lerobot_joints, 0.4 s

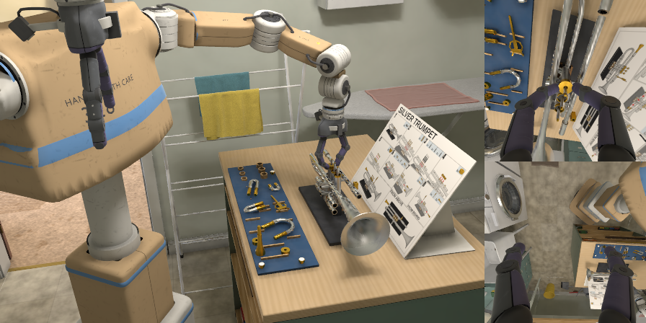R joints 163 27 -124 106 -84 60 28, 297 -258 569, 0 0 -100, -57 82 0, 126, tips 0 -74 146, 0 74 147. L joints 81 50 -105 60 -69 5 -29, 417 493 156, 0 0 -100, 64 77 0, 18, tips 0 18 145, 0 -17 146. Torso joints 718. Base. Camera 728 -716 784, -40 80 -44, 91 42 -6
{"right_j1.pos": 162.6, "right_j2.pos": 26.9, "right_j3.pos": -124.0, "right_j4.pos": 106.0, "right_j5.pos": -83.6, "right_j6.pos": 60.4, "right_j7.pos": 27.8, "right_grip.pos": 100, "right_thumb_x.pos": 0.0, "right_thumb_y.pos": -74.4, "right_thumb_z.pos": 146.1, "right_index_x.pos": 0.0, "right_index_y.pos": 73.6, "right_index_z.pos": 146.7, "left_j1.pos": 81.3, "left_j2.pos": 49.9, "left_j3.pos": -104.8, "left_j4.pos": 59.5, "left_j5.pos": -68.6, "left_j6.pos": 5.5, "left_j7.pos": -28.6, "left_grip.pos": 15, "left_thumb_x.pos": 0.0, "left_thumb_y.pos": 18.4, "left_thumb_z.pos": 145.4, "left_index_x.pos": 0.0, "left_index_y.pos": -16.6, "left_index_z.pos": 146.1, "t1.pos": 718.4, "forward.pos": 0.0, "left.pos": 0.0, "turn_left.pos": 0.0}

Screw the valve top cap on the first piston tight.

{"right_j1.pos": 162.7, "right_j2.pos": 26.7, "right_j3.pos": -124.0, "right_j4.pos": 105.7, "right_j5.pos": -83.7, "right_j6.pos": 60.6, "right_j7.pos": 27.5, "right_grip.pos": 100, "right_thumb_x.pos": 0.0, "right_thumb_y.pos": -74.4, "right_thumb_z.pos": 146.1, "right_index_x.pos": 0.0, "right_index_y.pos": 73.6, "right_index_z.pos": 146.8, "left_j1.pos": 88.1, "left_j2.pos": 49.3, "left_j3.pos": -119.5, "left_j4.pos": 63.6, "left_j5.pos": -61.1, "left_j6.pos": 11.8, "left_j7.pos": -72.2, "left_grip.pos": 1, "left_thumb_x.pos": 0.0, "left_thumb_y.pos": 6.4, "left_thumb_z.pos": 141.2, "left_index_x.pos": 0.0, "left_index_y.pos": 1.6, "left_index_z.pos": 138.9, "t1.pos": 717.3, "forward.pos": 0.1, "left.pos": 0.0, "turn_left.pos": 0.0}
